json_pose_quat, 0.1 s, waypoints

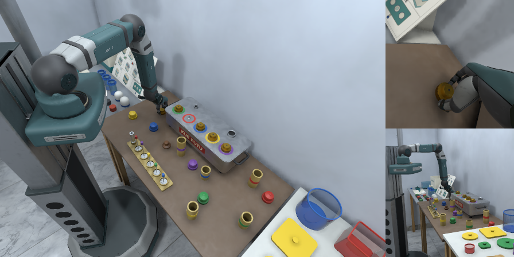R 376 420 16, 0 -1 -100, 62 78 0, 26, tips 15 17 124, 15 73 125, 7 43 69. Camera 330 -589 900, 17 68 -72, 98 -18 6
{"arm": {"position": [0.376, 0.420, 0.016], "rotation": [0.000, 0.329, 0.944, -0.003], "gripper": 0.026, "thumb": [0.015, 0.017, 0.124], "index": [0.015, 0.073, 0.125], "middle": [0.007, 0.043, 0.069]}}

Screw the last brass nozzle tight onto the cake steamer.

{"arm": {"position": [0.376, 0.420, 0.022], "rotation": [0.000, 0.329, 0.944, -0.002], "gripper": 0.011, "thumb": [0.016, 0.034, 0.121], "index": [0.017, 0.058, 0.122], "middle": [0.007, 0.043, 0.065]}}
